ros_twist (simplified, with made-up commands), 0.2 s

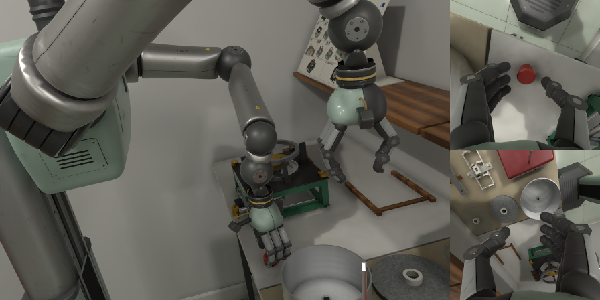R 524 -222 1143, 0 0 -100, -96 27 1, 51, tips 0 -35 145, 23 33 146, 0 34 147, -23 33 147. L 388 -10 839, 0 0 -100, -26 97 0, 52, tips 0 37 145, 23 -32 147, 0 -32 146, -23 -32 147. Base. Camera 243 -747 1448, 10 92 -38, 97 -17 -17

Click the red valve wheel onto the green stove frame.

right_twist: {linear: {x: 0.000, y: 0.000, z: 0.000}, angular: {x: 0.00, y: 0.00, z: 0.00}}
right_gripper: {position: 0.052}
right_thumb: {thumb_x: 0.000, thumb_y: 0.000, thumb_z: 0.000}
right_index: {index_x: 0.000, index_y: 0.000, index_z: 0.000}
right_middle: {middle_x: 0.000, middle_y: 0.000, middle_z: 0.000}
right_ring: {ring_x: 0.000, ring_y: 0.000, ring_z: 0.000}
left_twist: {linear: {x: -0.002, y: 0.006, z: -0.071}, angular: {x: 0.00, y: 0.00, z: 0.00}}
left_gripper: {position: 0.051}
left_thumb: {thumb_x: 0.000, thumb_y: 0.000, thumb_z: 0.000}
left_index: {index_x: 0.000, index_y: 0.000, index_z: 0.000}
left_middle: {middle_x: 0.000, middle_y: 0.000, middle_z: 0.000}
left_ring: {ring_x: 0.000, ring_y: -0.007, ring_z: 0.000}
cmd_vel: {linear: {x: 0.000, y: 0.000}, angular: {z: 0.00}}
